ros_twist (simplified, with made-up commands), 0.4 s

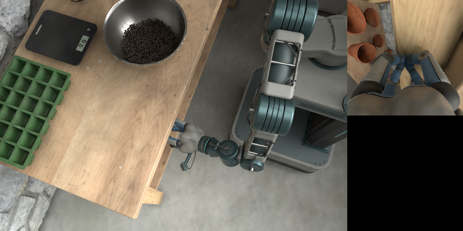R 485 388 13, 93 -8 -36, 20 -72 66, 0, tips 0 -9 157, 9 0 153, 0 9 154, -9 0 158. Camera 278 600 1112, 17 -24 -96, -93 -36 -8

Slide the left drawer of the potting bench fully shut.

twist: {linear: {x: -0.027, y: 0.007, z: -0.004}, angular: {x: 0.00, y: 0.01, z: 0.03}}
gripper: {position: 0.000}
thumb: {thumb_x: 0.000, thumb_y: 0.000, thumb_z: 0.000}
index: {index_x: -0.003, index_y: 0.000, index_z: -0.001}
middle: {middle_x: 0.000, middle_y: -0.003, middle_z: 0.001}
ring: {ring_x: 0.000, ring_y: 0.000, ring_z: 0.000}
